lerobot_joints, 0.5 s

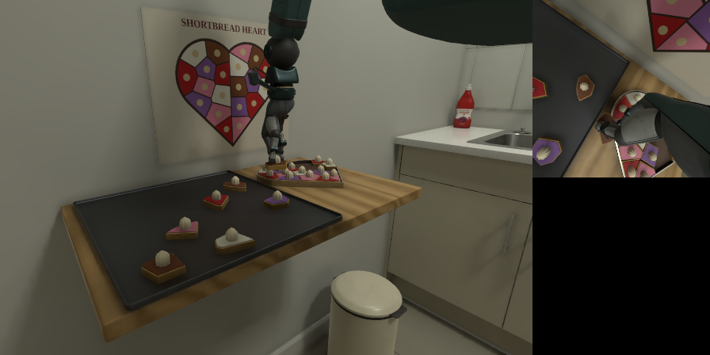R joints 16 57 101 22 3, 484 -106 68, -57 20 -80, 75 -26 -61, 0, tips 48 37 121, 20 43 118, 5 40 64. Torso joints 841. Base. Camera 26 406 234, 68 -68 -30, -71 -71 -1
{"j1.pos": 16.2, "j2.pos": 56.9, "j3.pos": 101.4, "j4.pos": 22.0, "j5.pos": 2.6, "grip.pos": 0, "thumb_x.pos": 47.7, "thumb_y.pos": 37.2, "thumb_z.pos": 121.0, "index_x.pos": 20.3, "index_y.pos": 43.3, "index_z.pos": 118.1, "middle_x.pos": 5.1, "middle_y.pos": 40.0, "middle_z.pos": 64.3, "t1.pos": 840.9, "forward.pos": 0.0, "left.pos": 0.0, "turn_left.pos": 0.0}

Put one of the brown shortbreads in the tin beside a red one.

{"j1.pos": 21.0, "j2.pos": 63.2, "j3.pos": 85.0, "j4.pos": 31.9, "j5.pos": -46.0, "grip.pos": 0, "thumb_x.pos": 45.1, "thumb_y.pos": 38.8, "thumb_z.pos": 121.2, "index_x.pos": 20.2, "index_y.pos": 42.5, "index_z.pos": 117.7, "middle_x.pos": 5.1, "middle_y.pos": 40.1, "middle_z.pos": 64.3, "t1.pos": 841.0, "forward.pos": 0.2, "left.pos": 0.0, "turn_left.pos": 0.0}
